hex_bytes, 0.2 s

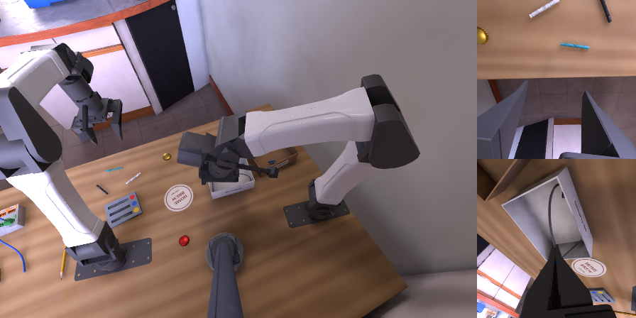R -23 536 292, -21 93 30, 3 31 -95, 0. L -414 521 405, 1 100 0, -98 1 -19, 75. Camera 632, 0 84 54, 100 0 0

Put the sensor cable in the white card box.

7C977B9117088CA7A3FFF8007FF800800800800000
